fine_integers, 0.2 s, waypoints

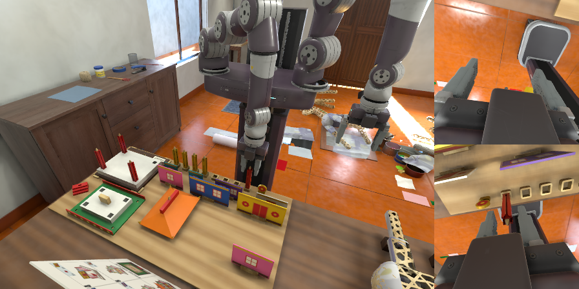R 292 66 851, 0 0 -100, -1 -100 0, 38. L 165 376 983, 1 1 -100, 0 -100 -1, 94. Base. Camera 889 197 1384, -75 -33 -58, -41 91 1
29238,6589,85099,31379,-119,-13,3811,16499,37564,98283,-31344,18,-125,9400,0,0,0

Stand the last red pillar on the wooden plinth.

29184,6606,84507,31406,-124,31,3811,16478,37537,98288,-31344,18,-121,9400,0,3,1
